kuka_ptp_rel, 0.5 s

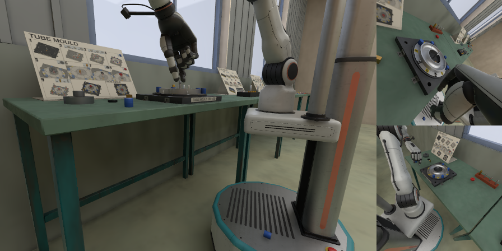R joints -48 25 83 -69 136 81, 423 302 925, -22 -1 -98, 4 -100 1, 28, tips 21 32 177, 22 101 178, 8 62 105, -14 57 94, -30 56 85. Torso joints 378. Base. Camera 161 920 888, 33 -92 -21, -94 -34 3

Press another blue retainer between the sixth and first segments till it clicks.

PTP_REL {A1 -13.79, A2 6.04, A3 -7.84, A4 -7.81, A5 0.85, A6 -21.93}
GRIP(27.8)
